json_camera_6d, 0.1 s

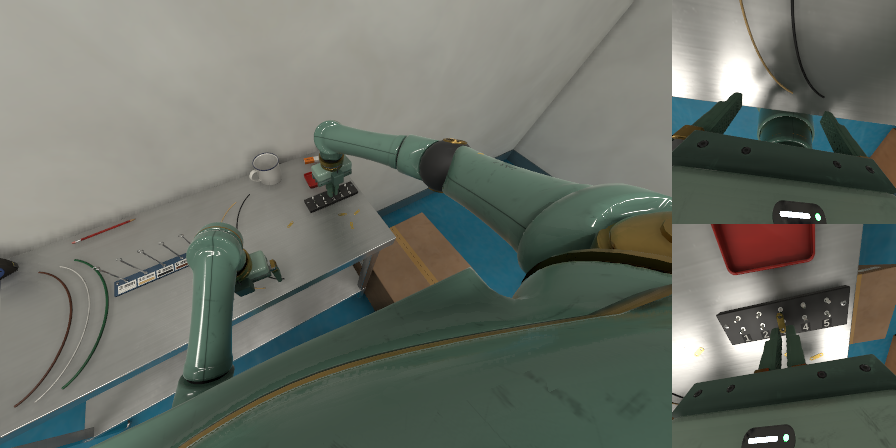R -11 -106 739, 1 54 84, 87 -41 26, 8. L -201 154 555, 0 54 84, 92 -33 21, 110. Camera 612, 0 -54 -84
{"right": {"position": [-0.011, -0.106, 0.739], "rotation": [-0.489, -0.731, 0.477, 0.872, -0.415, 0.258], "gripper": 0.008}, "left": {"position": [-0.201, 0.154, 0.555], "rotation": [-0.397, -0.775, 0.492, 0.918, -0.335, 0.213], "gripper": 0.110}}

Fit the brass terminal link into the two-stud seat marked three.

{"right": {"position": [-0.013, -0.107, 0.743], "rotation": [-0.481, -0.738, 0.473, 0.877, -0.411, 0.251], "gripper": 0.006}, "left": {"position": [-0.201, 0.154, 0.555], "rotation": [-0.397, -0.775, 0.491, 0.918, -0.335, 0.213], "gripper": 0.110}}
